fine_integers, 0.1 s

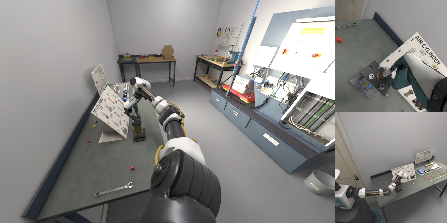R 412 -616 1039, 1 0 -100, 73 69 1, 7, tips 16 30 124, 16 59 126, 6 45 70, -10 42 62, -21 40 57. Base. Head -74 35. Camera 22 -92 1510, 21 -79 -58, -96 -27 1
41184,-61585,103882,12402,28800,74,677,1577,3039,12389,1568,5909,12599,606,4523,6989,-990,4238,6200,-2117,4035,5652,0,0,0,-13001,6077

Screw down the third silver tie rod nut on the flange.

41205,-61600,103893,12402,28793,69,817,877,3039,12389,2268,6009,12599,604,4512,6986,-994,4233,6206,-2152,4045,5569,-4,3,2,-12986,6083
